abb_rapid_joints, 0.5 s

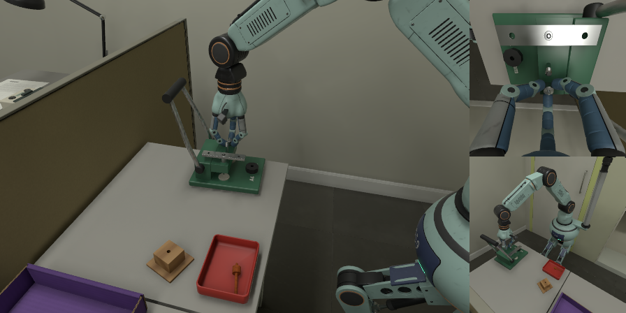R joints 16 34 83 3 52 9, 529 -156 91, 0 -1 -100, 90 -44 0, 15, tips 0 -14 146, 14 8 146, -15 9 146. Torso joints 162. Base. Camera 325 568 557, 21 -79 -57, -97 -26 0
MoveAbsJ [15.7,34.3,83.0,3.3,51.8,8.7], vmax, fine, tool0;
g_MoveTo 15.1;
Set_thumb [0.0,-13.6,146.2];
Set_index [14.1,7.7,146.4];
Set_middle [-14.7,8.6,146.2];
Set_torso [162.1];
Set_base [0.0,0.0,0.0];

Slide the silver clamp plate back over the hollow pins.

MoveAbsJ [14.0,30.0,83.7,2.8,54.9,29.1], vmax, fine, tool0;
g_MoveTo 44.2;
Set_thumb [0.0,-30.0,146.1];
Set_index [26.8,15.2,146.2];
Set_middle [-25.7,15.1,146.1];
Set_base [-0.1,-0.1,0.0];
